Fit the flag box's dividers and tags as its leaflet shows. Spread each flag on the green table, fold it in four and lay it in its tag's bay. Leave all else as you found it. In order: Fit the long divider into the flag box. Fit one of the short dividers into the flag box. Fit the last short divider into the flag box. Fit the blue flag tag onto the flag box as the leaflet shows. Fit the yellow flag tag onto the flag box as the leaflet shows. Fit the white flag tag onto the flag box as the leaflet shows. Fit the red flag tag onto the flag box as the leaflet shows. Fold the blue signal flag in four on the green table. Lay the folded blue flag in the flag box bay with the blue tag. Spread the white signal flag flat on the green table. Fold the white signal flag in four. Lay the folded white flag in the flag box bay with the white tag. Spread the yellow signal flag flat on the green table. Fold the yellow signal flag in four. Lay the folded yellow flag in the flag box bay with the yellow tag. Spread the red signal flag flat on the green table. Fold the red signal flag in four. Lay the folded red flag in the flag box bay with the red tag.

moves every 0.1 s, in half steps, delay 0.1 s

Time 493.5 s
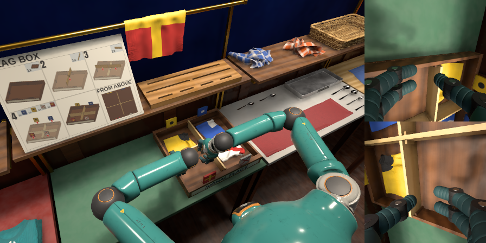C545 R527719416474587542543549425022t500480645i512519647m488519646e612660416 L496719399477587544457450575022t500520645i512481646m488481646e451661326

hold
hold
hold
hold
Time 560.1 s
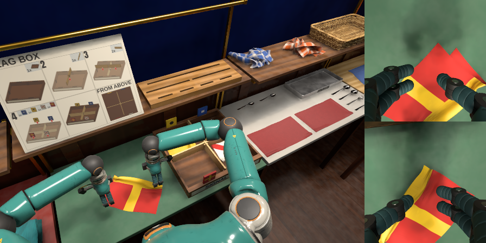C545 R473728387499600500548501412030t500476645i512523647m488523646e547657398 L427728362500600500452500588030t500524646i512477646m488477647e382659304

R496486501500490500500 L505486485500490500500
R498492501 L502492493
L501498497500498500500
L500500500
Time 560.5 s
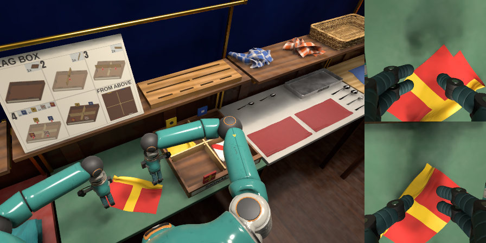C545 R473726387499600500552501414030t500476645i512523647m488523646e547656398 L428726360500600500448500585030t500524646i512477646m488477647e381657303

hold
R499502498 L499502503500502500500
R492510486504510500500e487496499 L498510505503512501500
R485518472507522502500 L495518510508522503500
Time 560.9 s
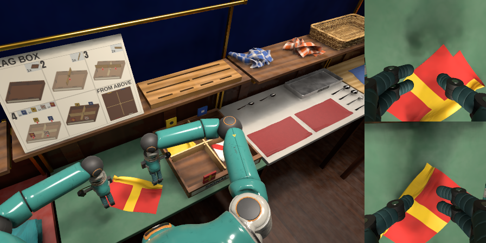C545 R472728385499600503547503412030t500476645i512523647m488523646e546656398 L428727361499600501453498588030t500524646i512477646m488477647e381658303

R479524463510530503500 L492524514512530504500
R478528459511532502500 L491526516512534504500
R477528457511532502500 L491528516512534504500
R475528458511534502500 L491528516514534503500
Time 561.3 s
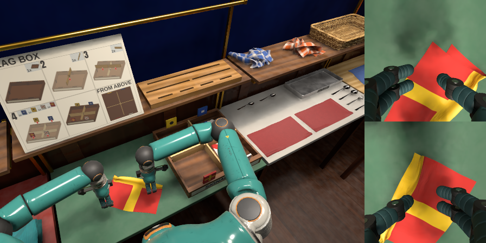C545 R467732378498599510528510405030t500476645i512523647m488523646e538659397 L426732364498600510472490596030t500524646i512477646m488477647e380661302

R475530458513536501500 L491530516514534503500
R473530459513536501500 L491530516512534504500
R474528461512534504500 L492528514512534504500
R475530463511532502500 L494528513513534501500
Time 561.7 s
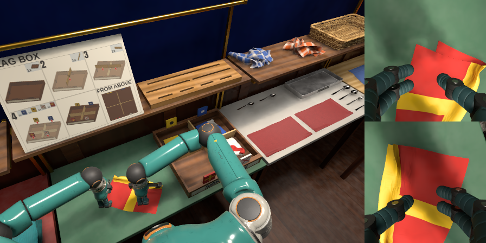C545 R461739369501598521499521402030t500476645i512523647m488523646e526664393 L424740368501598520501480598030t500524646i512477646m488477647e379664300

R481526473509524501500 L497524510509524501500
R488522485504514500500 L497522503504514500500
R496520495502506499500 L501518502
R499520498 L500518500502502499500
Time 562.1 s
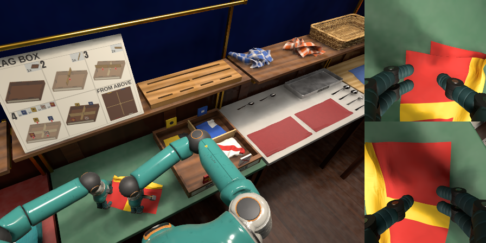C545 R459744366503597524490524403030t500476645i512523647m488523646e519668390 L424744369503597523511476597030t500524646i512477646m488477647e378667298

R500516500 L500516500
R500512500 L500514500
R500506500
L500502500
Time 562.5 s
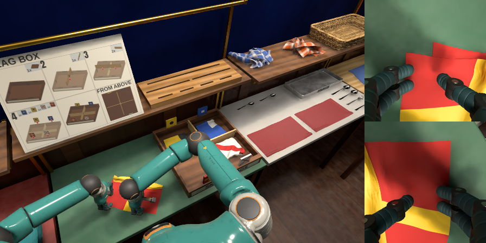C545 R459746365503597524490524403030t500476645i512523647m488523646e519670390 L424746369503597524511476596030t500524646i512477646m488477647e379669298

hold
R500500500500502500500
hold
R500500500500500500500
hold
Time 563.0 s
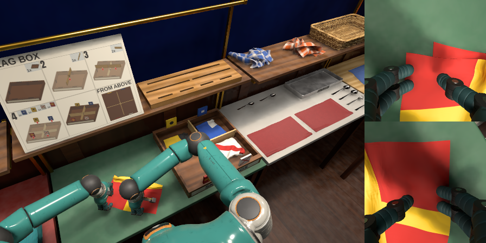C545 R459746365503597524490524404030t500476645i512523647m488523646e519670390 L424746369503597524511476596030t500524646i512477646m488477647e379669298

R500502500 L499502503
R500506500 L500506504
hold
R500504500
L500502500
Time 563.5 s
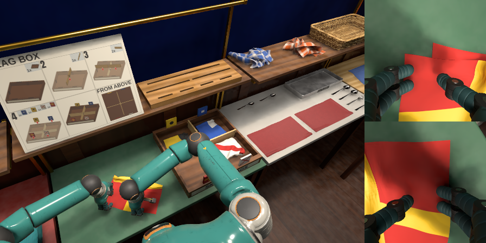C545 R459747365503597524490524404030t500476645i512523647m488523646e519671390 L424747370503597524510476596030t500524646i512477646m488477647e379669298

R500502500
R500502500 L500504500
L501502502
R500502504i500501500 L500502504
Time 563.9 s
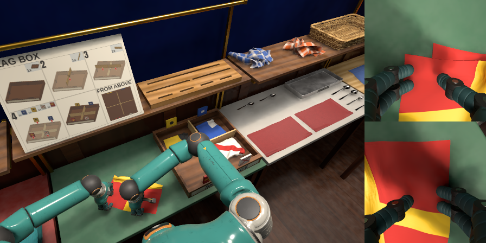C545 R459747365503597524490524404030t500476645i512522647m488523646e519671390 L424748370503597524511476596030t500524646i512477646m488477647e379670298

R498502507 L499502509
R499502509 L500502511
R499500509 L500502511
R497500510 L497502510
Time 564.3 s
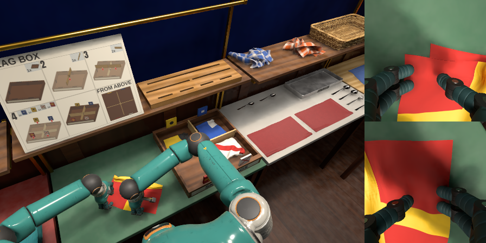C545 R459747367503597524490524403030t500476645i512523646m488523646e519671390 L424748372503597524511476596029t500524646i512477646m488477646e380670300

R497500508 L497500510
R497500508 L497500510
R497500510 L497500510
R499500509 L498500511i500499501m500499501
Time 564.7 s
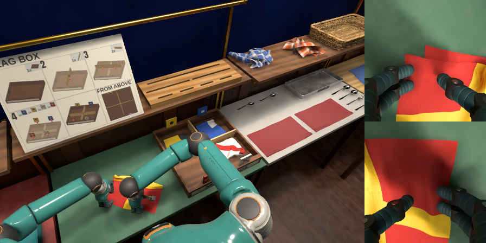C545 R458747368503597524490524404030t500476645i512523646m488523646e520670390 L423748374503597524511476597029t500524646i512477646m488478646e380670301

R498500507m500501501 L500500511
R498500507 L499500509
R497500508 L497500510
R497502510m500499500 L497502510
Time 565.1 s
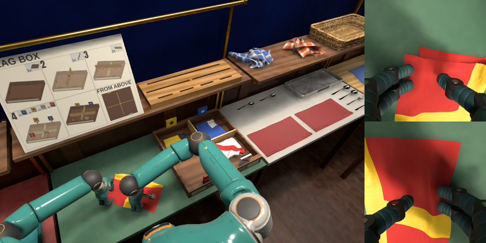C545 R458747370503597524490524404031t500476645i512523646m488523647e520670390 L423748376503597524511476597030t500524646i512477647m488477647e381670302

R498502507 L497502510
R498500507 L497500510
R498500507 L499500509i500501500
R498500507 L500500506
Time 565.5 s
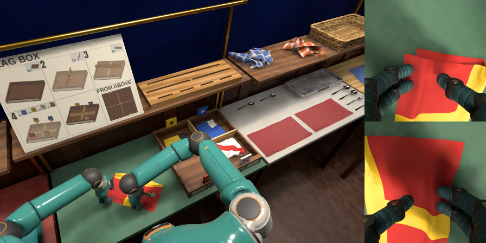C545 R458747372503597524490524403030t500476645i512523646m488523647e520670390 L423748378503597524511476596030t500524646i512476647m488477647e382670303

Lm500500499
Rm500501499
hold
hold
R505492502498498501500 L499492498498498501500
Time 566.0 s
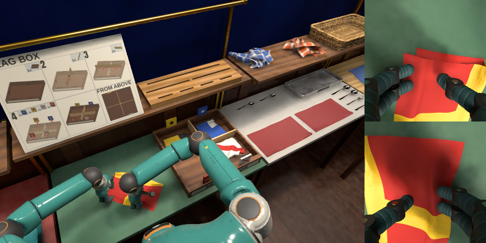C545 R457747372503597524490524404031t500476645i512523646m488523646e520670391 L423748378503597524511476596030t500524646i512477647m488477646e382670303

R510484505498494501500m500500501 L498484494498494501500
R514476508496490501500 L500476494496490501500
R514476509494488500500 L499476492494488500500
R516474513494486500500 L501474491494486500500
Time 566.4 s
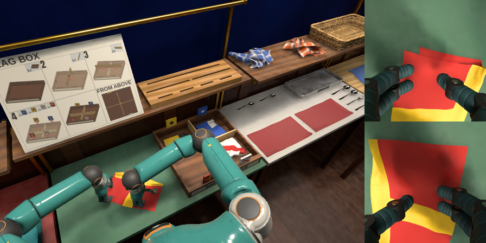C545 R460743374501598521496521402031t500476645i512523646m488523647e525667393 L423743377501598521505479598030t500524646i512477647m488477646e382668304

R518474512494486500500 L500474489494484500500
R516472513494486500500 L500472489494484500500
R516474513494484500500 L500472489496486500500
R517474515496484500500 L501474487496486500500
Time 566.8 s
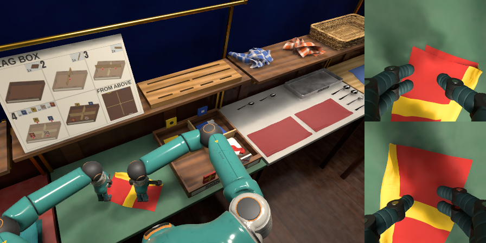C545 R464737376499599517507517402031t500476645i512523646m488523647e532663395 L423737374499598517493483598030t500524646i512477647m488477646e382664304

R517474515494486500500 L501476485493484498500
R515478518494484500500 L501478487493482498500
R515484518493482498500 L503482486493482498500
R514486518493480498500 L505486485493482498500
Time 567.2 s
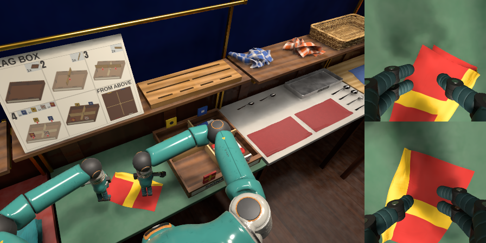C545 R467733380497599512519512403031t500476645i512523646m488523647e538660397 L423733371497599512481487597030t500524646i512477647m488477646e381662304

R512486519493480498500 L505488485493480498500
R512486519493478498500 L506488483493478498500
R511486522495478498500 L506488483492478497500
R509488522495478498500 L508486482492478497500
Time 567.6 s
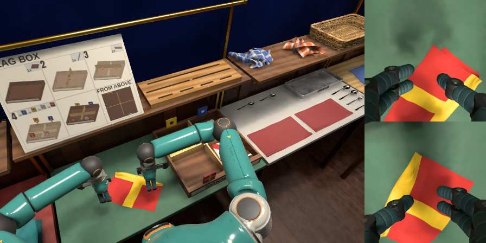C545 R470730384497600507535507406031t500476645i512523646m488523647e543658397 L424730367497600507466493594030t500524646i512477647m488477646e381661304

R508486521493480498500 L508486482492480497500
R507488519493482498500 L508488482494482496500
R506490517495482498500 L507490484495482498500
R504492516497486497500 L506492487495486498500
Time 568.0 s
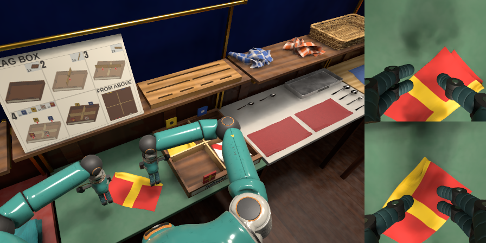C545 R471727388498600501548502412031t500476645i512523646m488523647e546657398 L426727363499600502452498588030t500524646i512477647m488477646e381660303

R502492512497490497500 L505494492497490497500
L505498496497494499500
R501498502500498500500
R500500500 L500500500
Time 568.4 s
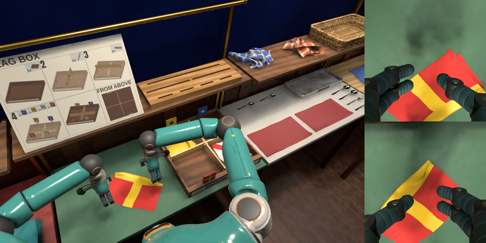C545 R472726390500600500552500415031t500476645i512523646m488523647e546657398 L427726362500600500448500585030t500524646i512477647m488477646e381659304

hold
R498502501500498500500t500496500i500504500m500504500 L500500500500498500500t500504500i500496500m500496501
R488508507500488500500t500493500i500507500m500507500 L512506504500488500500t500507500i500493500m500493501
R475514512500476500500e473502497 L523514510500476500500m500494500e512504519
